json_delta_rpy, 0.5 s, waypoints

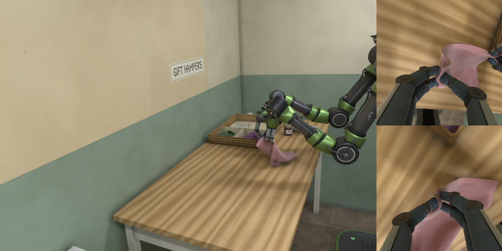R 645 10 910, 5 4 -100, -75 -66 -6, 0, tips 0 -10 146, 12 8 147, -12 7 147. L 572 165 952, 22 -16 -96, 16 -97 20, 0, tips 0 9 145, 12 -7 146, -12 -6 147. Base. Camera 215 1605 1500, 47 -83 -29, -88 -47 -8

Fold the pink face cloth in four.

{"right": {"position": {"x": -7.4, "y": -56.9, "z": 57.6}, "rotation": {"roll": 3.4, "pitch": -4.2, "yaw": -6.4}, "thumb": {"thumb_x": 0.0, "thumb_y": 17.8, "thumb_z": -8.6}, "index": {"index_x": 0.0, "index_y": -12.9, "index_z": -5.7}, "middle": {"middle_x": 0.0, "middle_y": -13.6, "middle_z": -5.8}}, "left": {"position": {"x": 17.6, "y": -35.5, "z": 42.4}, "rotation": {"roll": 2.5, "pitch": -6.3, "yaw": 1.9}, "thumb": {"thumb_x": 0.0, "thumb_y": -15.8, "thumb_z": -7.4}, "index": {"index_x": 0.0, "index_y": 11.9, "index_z": -5.4}, "middle": {"middle_x": 0.0, "middle_y": 13.2, "middle_z": -6.3}}}
